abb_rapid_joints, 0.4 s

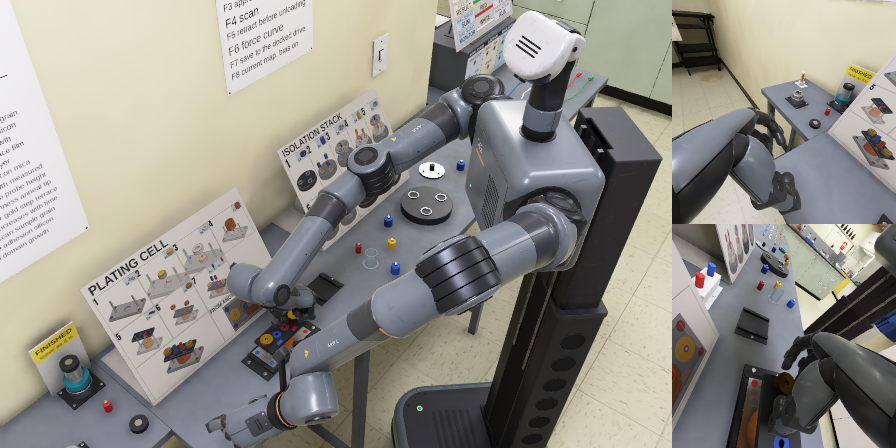R joints 76 -3 -80 34 98 -107 -153, 523 25 57, 0 0 -100, -91 -42 0, 22, tips 17 20 107, 26 73 109, 6 44 75, -13 40 66. L joints 108 64 -147 98 159 13 30, 637 308 129, 24 -60 -77, -86 -49 12, 23, tips 17 -19 108, 26 -73 109, 6 -44 75, -13 -41 67. Torso joints 754. Base. Camera 505 948 1167, -6 -74 -67, -100 8 0
T_ROB_R: MoveAbsJ [76.0,-3.2,-80.2,34.1,97.6,-106.9,-153.0], vmax, fine, tool0;
T_ROB_R: g_MoveTo 22.3;
T_ROB_R: Set_thumb [17.0,19.5,107.5];
T_ROB_R: Set_index [26.3,72.8,109.5];
T_ROB_R: Set_middle [5.6,43.8,74.9];
T_ROB_R: Set_ring [-13.1,40.5,66.2];
T_ROB_L: MoveAbsJ [107.7,63.8,-146.8,98.4,159.0,13.2,29.7], vmax, fine, tool0;
T_ROB_L: g_MoveTo 23.2;
T_ROB_L: Set_thumb [17.4,-18.8,107.5];
T_ROB_L: Set_index [26.4,-73.3,109.3];
T_ROB_L: Set_middle [5.6,-43.6,74.6];
T_ROB_L: Set_ring [-13.1,-40.6,66.9];
Set_torso [754.1];
Set_base [0.0,0.0,0.0];

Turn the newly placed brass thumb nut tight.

T_ROB_R: MoveAbsJ [76.3,-4.4,-80.0,32.1,97.6,-107.0,-153.2], vmax, fine, tool0;
T_ROB_R: g_MoveTo 14.4;
T_ROB_R: Set_thumb [17.0,24.5,107.5];
T_ROB_R: Set_index [25.3,66.8,108.5];
T_ROB_R: Set_middle [5.6,43.5,74.9];
T_ROB_R: Set_ring [-13.2,40.5,66.3];
T_ROB_L: g_MoveTo 23.1;
T_ROB_L: Set_thumb [17.5,-18.7,107.5];
T_ROB_L: Set_index [26.6,-73.3,109.2];
T_ROB_L: Set_middle [5.6,-44.2,74.3];
T_ROB_L: Set_ring [-13.2,-40.6,67.0];
